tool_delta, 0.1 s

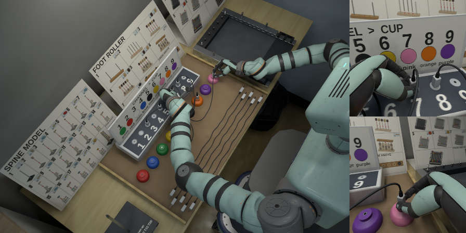R 113 1221 805, -71 67 -22, -36 -7 93, 0, tips 16 30 104, 14 48 106, 5 38 53. L -77 1193 706, 26 74 62, 92 0 -39, 0, tips 13 -30 104, 14 -48 105, 6 -38 53. Base. Camera 1273, -5 90 44, 100 5 0

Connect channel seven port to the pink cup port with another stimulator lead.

R495500506501499501501t501524489i504475487m500500501 L493500509500499499499t503475488i504523488 B500500500
